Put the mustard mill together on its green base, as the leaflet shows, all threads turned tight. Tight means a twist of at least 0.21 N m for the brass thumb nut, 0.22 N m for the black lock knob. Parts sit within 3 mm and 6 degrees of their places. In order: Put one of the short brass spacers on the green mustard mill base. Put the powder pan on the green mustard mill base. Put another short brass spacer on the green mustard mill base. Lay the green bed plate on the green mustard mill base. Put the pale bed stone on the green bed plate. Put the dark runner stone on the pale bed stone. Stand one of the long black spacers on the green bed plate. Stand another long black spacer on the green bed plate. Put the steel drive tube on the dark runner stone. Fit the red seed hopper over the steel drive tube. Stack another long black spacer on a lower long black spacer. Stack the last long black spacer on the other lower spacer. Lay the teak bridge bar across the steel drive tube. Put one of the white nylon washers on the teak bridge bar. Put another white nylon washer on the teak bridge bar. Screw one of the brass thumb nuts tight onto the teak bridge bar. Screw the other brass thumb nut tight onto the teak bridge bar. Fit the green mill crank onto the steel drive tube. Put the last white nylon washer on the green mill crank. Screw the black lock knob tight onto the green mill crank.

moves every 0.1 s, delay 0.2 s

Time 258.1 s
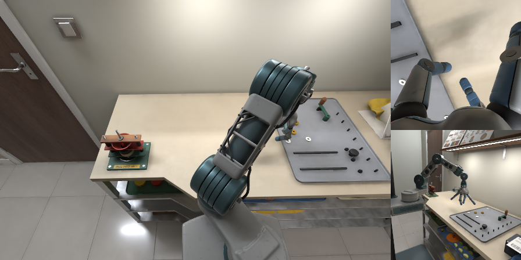C551 R589663377500600499450500587032t500474658i625500638m500526657r376500638e544562331 E497552

R539511504500501499500
R527513503500501499500
R515510502
R506505501
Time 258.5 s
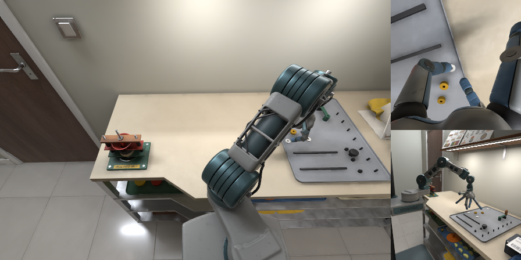C551 R607668379499600499452500588032t500474658i625500638m500526657r376500638e559569336 E497552

hold
hold
hold
hold
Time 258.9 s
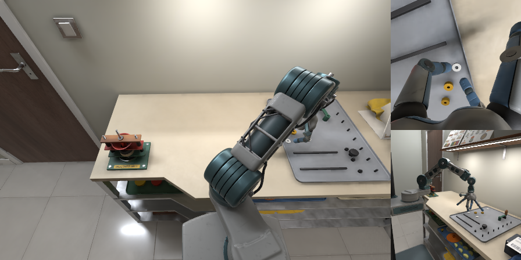C551 R610670380500600500452500588032t500474658i625500638m500526657r376500638e563571338 E497552

R499506500500505500500
R499513500500508500500
R499516500500506500500
R500513500
R500508500
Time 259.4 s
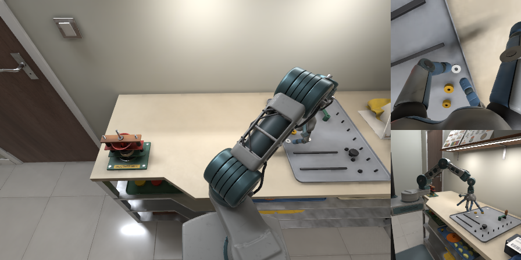C551 R610672380500600500458500591032t500474658i625500638m500526657r376500638e563572338 E497552

hold
hold
Rt500506500m500495500
hold
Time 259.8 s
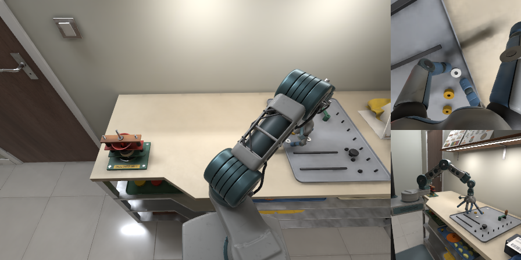C551 R610676380500600500460500592032t500474658i625500638m500526657r376500638e564573339 E497552

Rt500506500m500495500
Rt500506500m500495500
Rt500506500m500495500
Rt500506499m500495500
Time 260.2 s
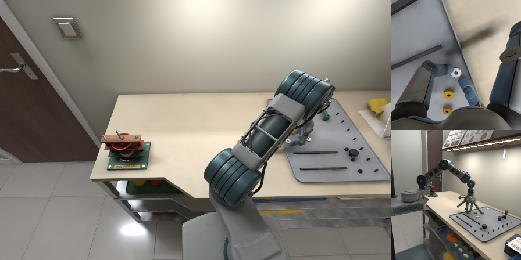C551 R610676380500600500460500591021t500481658i625500638m500521658r376500638e564573339 E497552

Rt500501499m500497500
Rt500503498i498500502m500495497r501500501
Rt500507497i494500506m500490495r504500503
Rt500508497m500490495r507500506
Ri493500506m500492496r507500506
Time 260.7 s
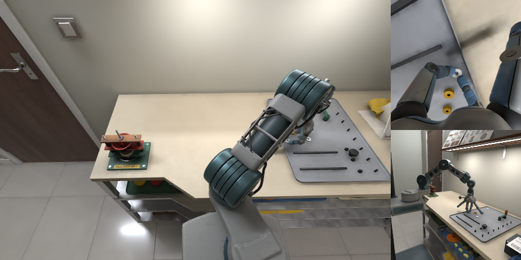C551 R610676380500600500460500591012t500486657i624500638m500517658r376500638e564573339 E497552

Ri493500506r507500505
Ri493500506r507500505
R499500500i494500504r507500505
R495494500i496500503r507500505
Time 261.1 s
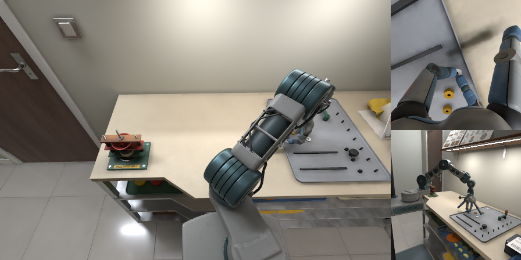C551 R610676380500600500460500591005t500489656i616500645m500513656r384500645e564573339 E497552

R489489499i497500502r507500505
R476487497i496500503r507500504e477490491
R463487496500499500500i498500501
R453486495500498500500
